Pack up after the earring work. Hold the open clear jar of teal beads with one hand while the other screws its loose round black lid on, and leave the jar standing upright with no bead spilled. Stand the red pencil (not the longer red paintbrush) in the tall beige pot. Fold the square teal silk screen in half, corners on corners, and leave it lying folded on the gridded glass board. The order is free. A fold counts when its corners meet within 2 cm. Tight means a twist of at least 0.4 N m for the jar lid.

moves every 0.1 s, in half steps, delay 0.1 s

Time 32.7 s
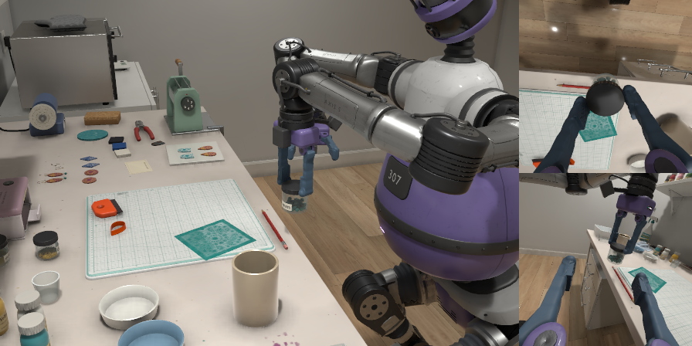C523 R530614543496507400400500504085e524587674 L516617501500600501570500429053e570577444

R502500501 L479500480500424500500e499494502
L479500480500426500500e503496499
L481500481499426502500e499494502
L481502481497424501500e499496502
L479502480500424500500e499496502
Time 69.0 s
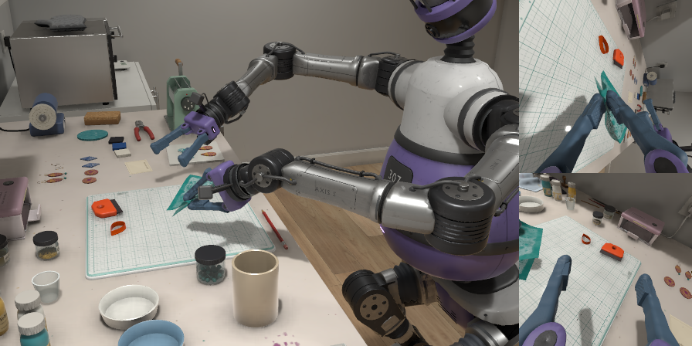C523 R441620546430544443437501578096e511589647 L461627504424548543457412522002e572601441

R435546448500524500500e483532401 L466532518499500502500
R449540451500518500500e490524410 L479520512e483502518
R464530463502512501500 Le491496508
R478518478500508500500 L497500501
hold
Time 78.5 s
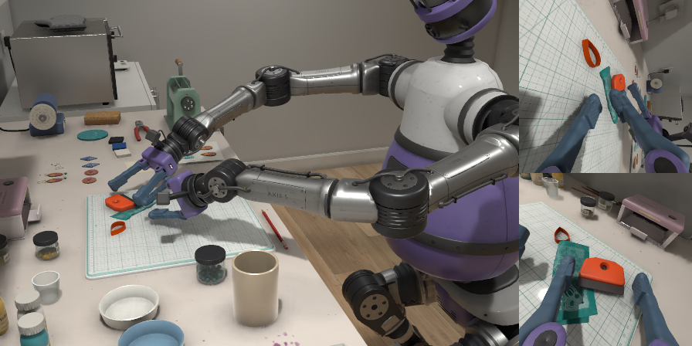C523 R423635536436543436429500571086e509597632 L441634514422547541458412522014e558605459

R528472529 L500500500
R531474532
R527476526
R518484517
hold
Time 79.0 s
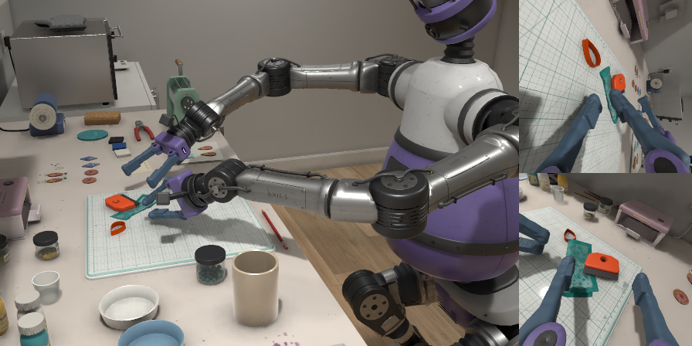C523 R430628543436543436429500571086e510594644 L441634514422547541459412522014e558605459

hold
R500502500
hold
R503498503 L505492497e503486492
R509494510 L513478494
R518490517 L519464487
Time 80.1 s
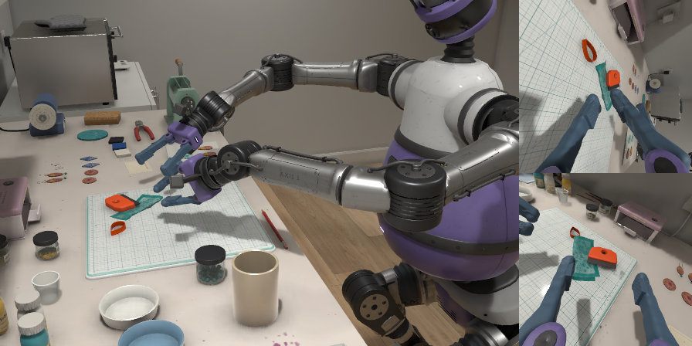C523 R438624551436544436429500571086e514593657 L452626513425556535448417520020e562594451

R536478537 L601506519492464442504e492440510
R536478537 L611506523491462440500e486440523
R535480535 L613508521490462437503e483448530
R532482530 L615508522490462435500e478458539
R527484526 L612508525491464438503
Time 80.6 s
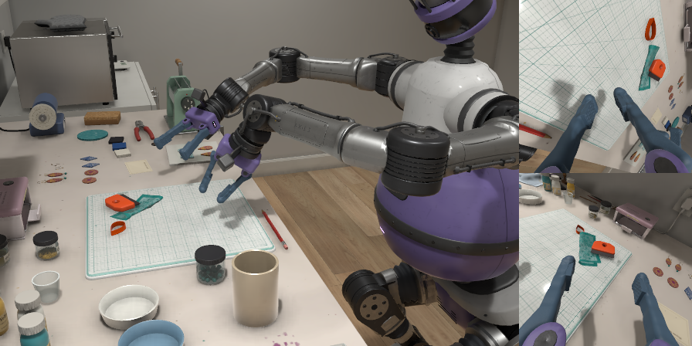C523 R448618561436543436429500571086e520590669 L480628518457590509410457500027e559580456

R522488522 L602510524495466441500
R517490518 L582516519498470451500
R513492513 L552524514502478463500
R508496507 L527524507504486476500
hold
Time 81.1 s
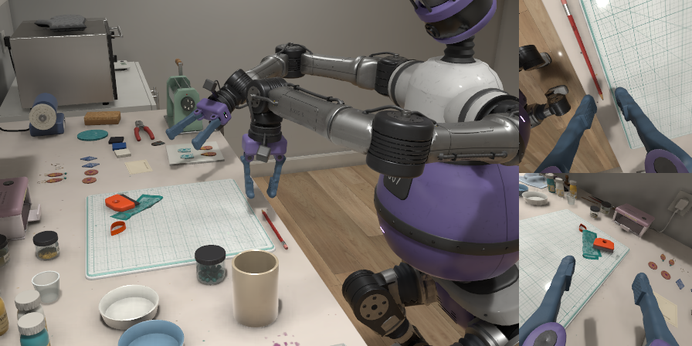C523 R453615566436543436429500571086e523589674 L502632522498600500403498475030e556581462

R500500500
hold
hold
R500500500 L503518499500500500487
L505534497500498500485
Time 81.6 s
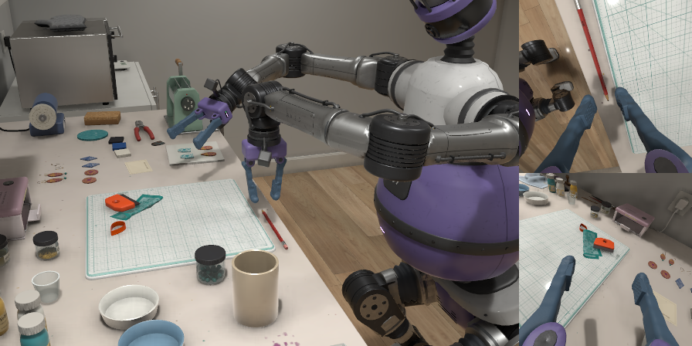C523 R453615566436544436429500571086e523589674 L502633523500600501404501473030e555581463

L505538497e502510494
L503530499500498500500
L502526501
L500524500
L500518500
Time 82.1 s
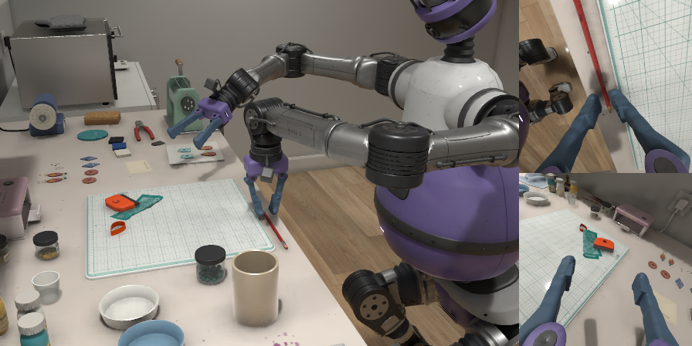C523 R453615566436544436429500571086e523589674 L503643522501600501404501472015e556585461

L500512500
L500508500
hold
hold
L499504497500500500493
hold
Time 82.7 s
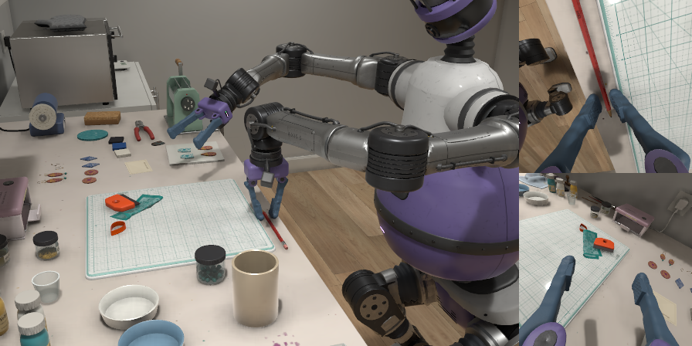C523 R453615566436544436429500571086e523589674 L503644522500600501404500472014e556586461

hold
hold
L502502501500500500497
hold
hold
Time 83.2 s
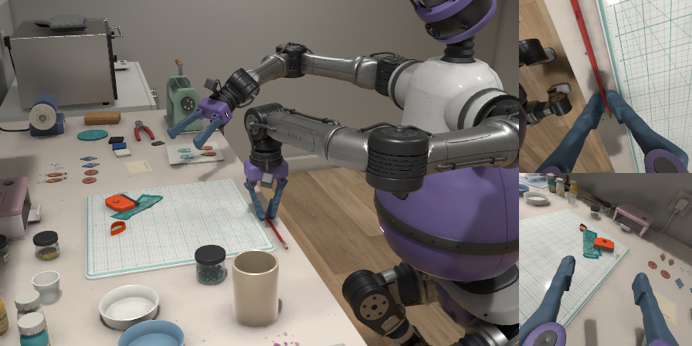C523 R453615566436544436429500571086e523589674 L503644522500600500404500472004e556586461

hold
L500478500
L500454500
L498438493504498501507
L496432486509496503500
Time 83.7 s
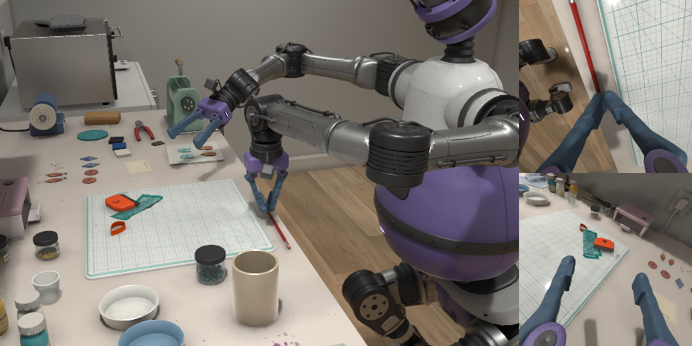C523 R453615566436544436429500571086e523589674 L503636522500600502404500471000e556582461

L495428471519494506500
L496450475517494506500
L498482489
L499500502500500500500
hold
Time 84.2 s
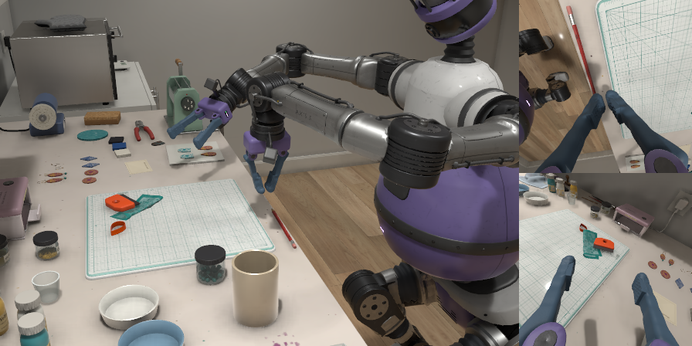C523 R453615567436544436429500571086e523589674 L502626517496599511405500468004e561580455

L500500500500500500500
L504508501498502499507
L516526508492504497500
L528544512489508496516
L530552512487510496500
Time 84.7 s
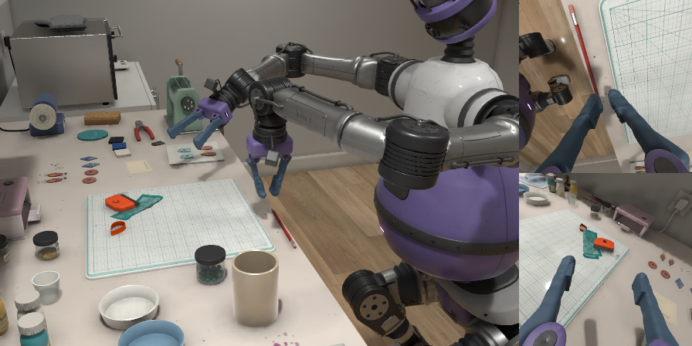C523 R453615566436544436429500571086e523589674 L506631519498600506404500471020e560582455

L528552512489508496500
L516542508492504497500
L508534503496502499500
L502526501
L500520500
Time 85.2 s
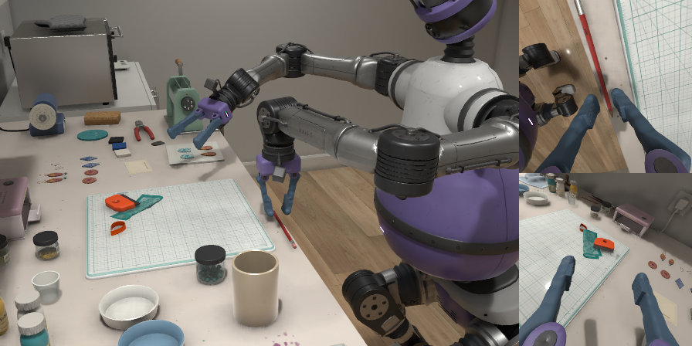C523 R453615566436544436429500571086e523589674 L510641520500600500403500475020e558585457

L500516500
L500512500
hold
hold
L500504500500500500487
hold
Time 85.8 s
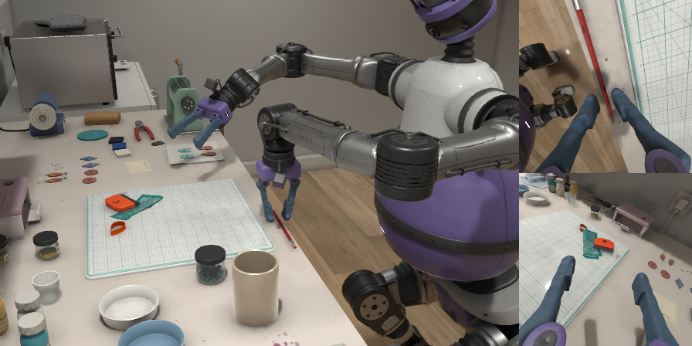C523 R453615566436544436429500571086e523589674 L510644520500600500403500475020e558587457

hold
hold
hold
hold
L494498498
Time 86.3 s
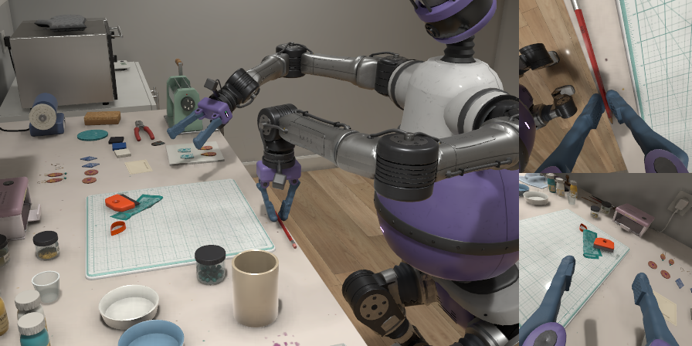C523 R453615566436544436429500571086e523589674 L510644520500600500403500475005e558587457

L487496496
L483492494
L481488494
L480484491
L479480489e498482506
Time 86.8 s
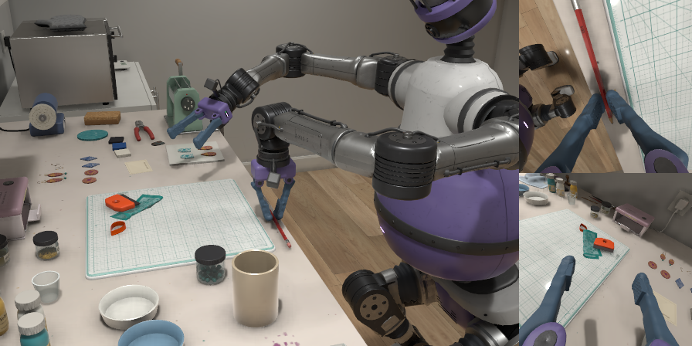C523 R453615566436544436429500571086e523589674 L506642519500600500403500475005e558586458

L474474485
L468472481
L471472480
L476478483
L486488491
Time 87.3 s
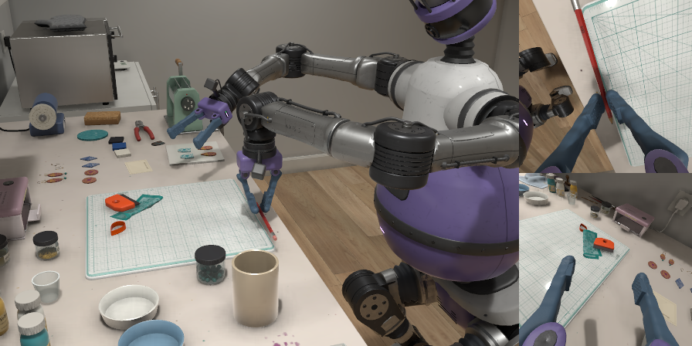C523 R453615566436544436429500571086e523590674 L498635514500600500403500475005e557582460

L494496498
hold
hold
L499482489508498503500
L498464476515494505500
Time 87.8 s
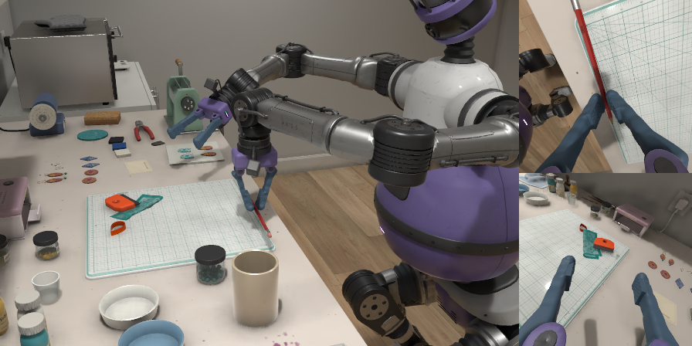C523 R453615566436544436429500571086e523590674 L497634514500600501403500475005e557582460

L498446463520490509500
L496434456526488511500
L496426450530486510500
L495424447532486511500e547492448
L495424447530488512500
